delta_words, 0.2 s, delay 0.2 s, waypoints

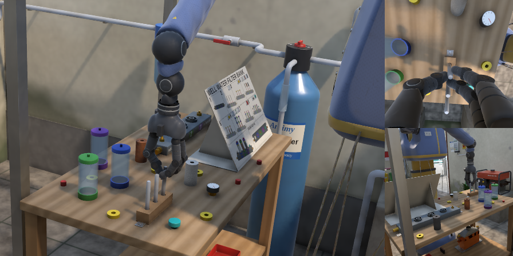R -27 684 1469, -1 100 0, 92 1 -40, 0, tips 0 -11 176, 15 14 179, -15 5 175. Base. Camera 798, 3 35 94, 100 -8 0

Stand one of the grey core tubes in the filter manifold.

R left 1 up 45 away 19 cw 1t500508497i500489496m500500500 B500500500
